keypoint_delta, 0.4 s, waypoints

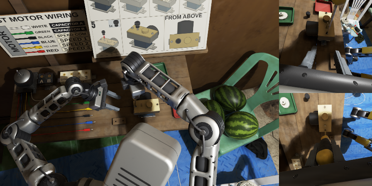R -17 851 389, 1 100 -1, 30 -1 -95, 29. L -97 972 393, 73 68 -5, -8 0 -100, 46. Base. Camera 1860, 0 91 41, 100 0 0

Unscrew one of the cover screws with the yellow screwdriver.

R500502499478500468522500536 L500500500 B500500500
